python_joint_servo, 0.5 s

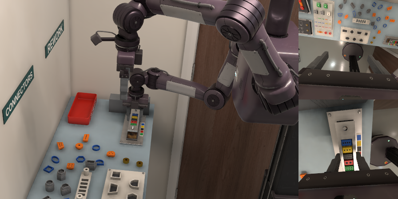R joints 11 4 27 81 -32 -93 -82, 475 -380 63, 0 0 -100, -100 5 0, 43. L joints 147 19 -133 89 -75 53 145, 508 154 522, 0 0 -100, 0 -100 0, 110. Torso joints 929. Base. Camera 470 1276 1138, -3 -86 -51, -100 -1 7
right.servo_j([0.186, 0.067, 0.476, 1.415, -0.566, -1.616, -1.430])
right.gripper.move(0.043)
left.servo_j([2.571, 0.329, -2.328, 1.545, -1.310, 0.926, 2.538])
left.gripper.move(0.110)
torso.move(0.929)
base.move(0.000, 0.000, 0.000)

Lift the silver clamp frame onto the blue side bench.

right.servo_j([0.214, 0.011, 0.519, 1.511, -0.616, -1.731, -1.487])
right.gripper.move(0.033)
left.servo_j([2.572, 0.330, -2.328, 1.546, -1.310, 0.925, 2.538])
